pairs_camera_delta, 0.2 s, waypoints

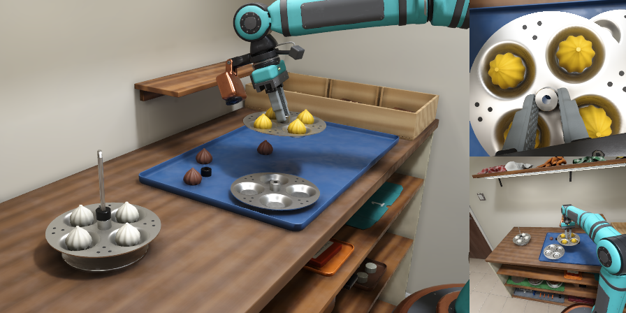R 113 -98 1231, 31 93 22, -36 33 -87, 23. Camera 492, 3 -93 -35

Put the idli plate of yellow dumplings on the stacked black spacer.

position x=-43 y=+1 z=-49 rotation rx=-0.5 ry=+6.6 rz=+2.3 grip=-10
